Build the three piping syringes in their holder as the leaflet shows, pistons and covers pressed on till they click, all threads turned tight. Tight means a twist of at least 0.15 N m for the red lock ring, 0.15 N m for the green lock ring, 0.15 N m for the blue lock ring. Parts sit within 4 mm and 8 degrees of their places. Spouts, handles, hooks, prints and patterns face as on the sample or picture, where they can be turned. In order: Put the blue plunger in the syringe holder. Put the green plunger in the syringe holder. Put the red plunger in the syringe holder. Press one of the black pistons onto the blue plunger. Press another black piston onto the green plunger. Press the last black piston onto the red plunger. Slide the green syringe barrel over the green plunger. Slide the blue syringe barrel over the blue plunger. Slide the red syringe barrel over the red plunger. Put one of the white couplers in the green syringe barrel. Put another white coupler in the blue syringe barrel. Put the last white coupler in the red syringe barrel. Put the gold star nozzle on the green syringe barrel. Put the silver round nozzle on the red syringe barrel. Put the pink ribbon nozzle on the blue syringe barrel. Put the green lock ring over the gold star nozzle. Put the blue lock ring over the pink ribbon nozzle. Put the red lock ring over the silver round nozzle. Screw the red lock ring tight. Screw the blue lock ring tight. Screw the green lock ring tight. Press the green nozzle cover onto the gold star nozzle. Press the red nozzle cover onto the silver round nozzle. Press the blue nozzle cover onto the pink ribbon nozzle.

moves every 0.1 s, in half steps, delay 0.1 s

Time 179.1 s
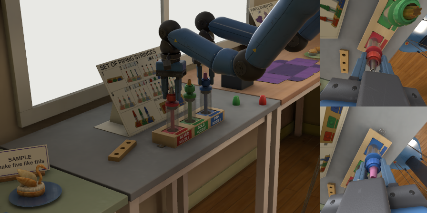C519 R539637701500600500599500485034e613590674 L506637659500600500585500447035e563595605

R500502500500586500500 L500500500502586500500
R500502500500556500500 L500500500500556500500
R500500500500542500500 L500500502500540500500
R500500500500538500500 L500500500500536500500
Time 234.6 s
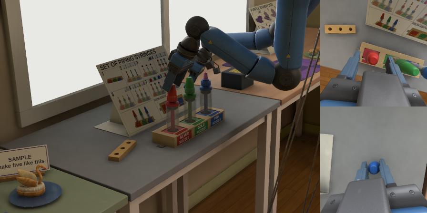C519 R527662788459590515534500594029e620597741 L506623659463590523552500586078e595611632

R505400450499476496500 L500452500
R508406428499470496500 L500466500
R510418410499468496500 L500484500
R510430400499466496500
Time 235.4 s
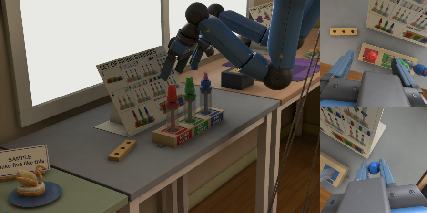C519 R531631753459591497492499600029e626602730 L506616659463590523552500586094e590611633

R514466380498466502500
R514466380498466502500
R513468378497468503500
R512470380497470503500
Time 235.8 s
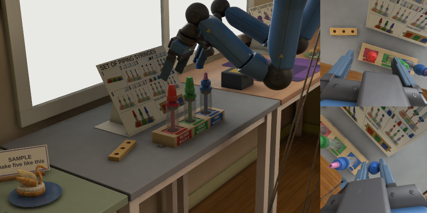C519 R534623723460591485465500594029e629605722 L506616659463590523552500586094e590611633

R514476390498476502500
R512482406500484502500
R508496434500490502500
R504506464
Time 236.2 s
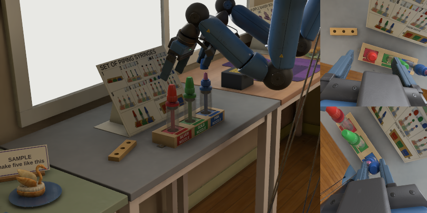C519 R537619703461590480452500588029e629605716 L506616659463590523552500586094e590611633

R501506486
hold
hold
hold
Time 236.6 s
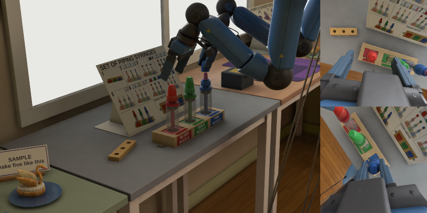C519 R537620701461590479452500588029e630605716 L506616659463590523552500586094e590611633

hold
hold
R502498500
R504498501
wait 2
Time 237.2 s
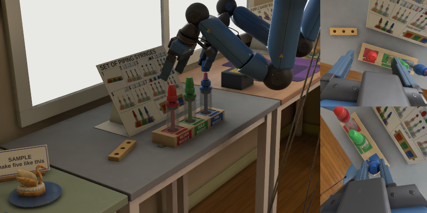C519 R537620701461590479452500588029e630605716 L506616659463590523552500586094e590611633

hold
R501502496
R501506494
R501510496
R500512498
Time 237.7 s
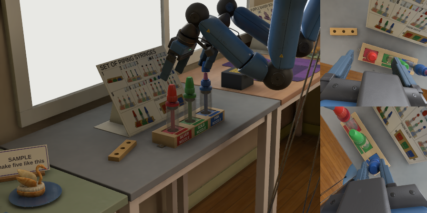C519 R538620700461590479452500588029e630605716 L506616659463590523552500586094e590611633

R500520500
R502526500
R502526500
R500522500
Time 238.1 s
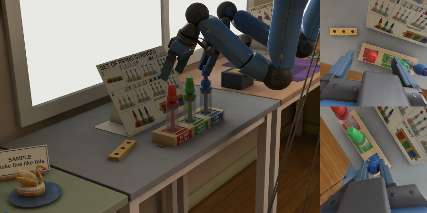C519 R538625700462590479452500588029e633606716 L506616659463590523552500586094e590611633

R500520500
R500518500
R500516500
R502520500
